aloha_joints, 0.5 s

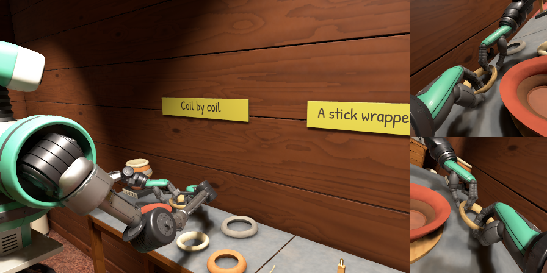R joints 38 20 -25 64 81 -49 -53, 622 -94 50, 17 41 -89, 63 65 42, 9, tips 16 36 123, 24 60 125, 6 60 125, -10 43 56, -22 41 51. L joints 39 13 -32 65 70 -41 -40, 618 -1 51, 18 -41 -89, -65 63 -42, 9, tips 16 -35 124, 24 -59 125, 8 -58 125, -10 -41 57, -22 -41 52. Torso joints 297. Base. Camera -281 -829 584, 80 56 -20, 57 -82 -4
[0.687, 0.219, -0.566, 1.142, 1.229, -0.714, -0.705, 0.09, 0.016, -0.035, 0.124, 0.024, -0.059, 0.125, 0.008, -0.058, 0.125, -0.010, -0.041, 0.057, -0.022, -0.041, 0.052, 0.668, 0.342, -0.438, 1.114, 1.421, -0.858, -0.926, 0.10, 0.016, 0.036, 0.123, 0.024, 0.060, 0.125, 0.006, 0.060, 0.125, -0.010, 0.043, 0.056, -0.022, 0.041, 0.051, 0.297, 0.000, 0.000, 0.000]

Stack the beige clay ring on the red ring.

[0.655, 0.263, -0.568, 1.280, 1.167, -0.716, -0.618, 0.00, 0.018, -0.062, 0.111, 0.021, -0.043, 0.118, 0.006, -0.044, 0.118, -0.011, -0.042, 0.056, -0.021, -0.041, 0.051, 0.624, 0.386, -0.429, 1.251, 1.397, -0.846, -0.863, 0.00, 0.018, 0.060, 0.113, 0.021, 0.047, 0.119, 0.005, 0.047, 0.118, -0.010, 0.043, 0.056, -0.021, 0.041, 0.051, 0.297, 0.000, 0.000, 0.000]
